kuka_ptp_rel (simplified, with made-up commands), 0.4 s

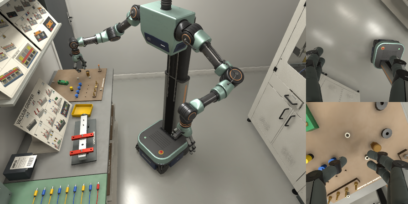R joints 15 48 67 -135 90 -37, 445 -589 114, -3 0 -100, -94 -35 3, 40, tips 0 -29 145, 12 28 146, -12 28 146. L joints -13 64 100 -118 81 -81, 377 500 140, 0 0 -100, 0 -100 0, 126, tips 0 75 145, 12 -74 147, -12 -74 147. Torso joints 880. Base. Camera 958 903 1046, -50 -56 -66, -75 66 1

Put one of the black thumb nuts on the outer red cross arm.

R: PTP_REL {A1 0.30, A2 -0.24, A3 -0.20, A4 -0.36, A5 0.14, A6 -0.07}
R: GRIP(39.6)
L: PTP_REL {A1 0.48, A2 -0.50, A3 -0.37, A4 -0.32, A5 0.43, A6 -0.39}
SET_base({forward -16.1, left -27.1, turn_left -5.91})
